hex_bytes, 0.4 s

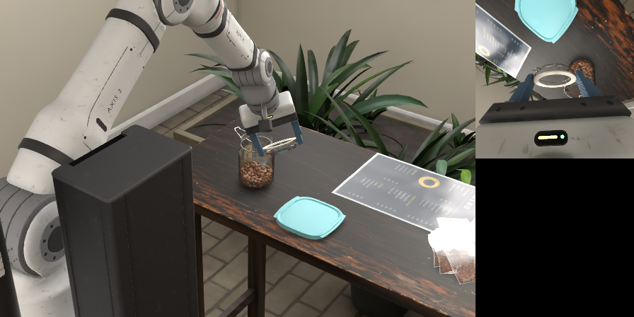R 88 825 1390, 28 92 25, -95 31 -6, 77. Camera 965, 0 53 85, 100 0 0

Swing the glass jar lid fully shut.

73E82D778A2C8B35674E7
